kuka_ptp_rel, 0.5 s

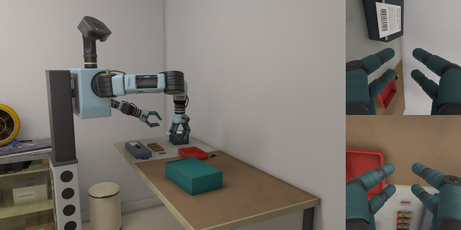R joints 94 32 -110 94 92 -72 -119, 486 -120 150, 0 -1 -100, -100 0 0, 23, tips 19 -19 131, 19 20 131, -19 20 131, -19 -20 131. L joints 30 74 -64 124 -13 -37 -93, 528 247 173, 89 -19 -42, 41 -9 91, 24, tips 19 20 131, 19 -20 131, -19 -20 132, -19 20 131. Torso joints 768. Base. Camera -272 -1433 541, 47 87 -17, 88 -48 -1

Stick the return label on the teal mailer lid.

R: PTP_REL {A1 0.02, A2 0.22, A3 -0.02, A4 0.15, A5 -0.03, A6 0.06, A7 -0.06}
R: GRIP(23.3)
L: PTP_REL {A1 0.05, A2 -0.09, A3 -0.04, A4 0.13, A5 0.07, A6 -0.23, A7 -0.17}
L: GRIP(23.9)
SET_base({forward 5.0, left 47.1, turn_left -0.08})
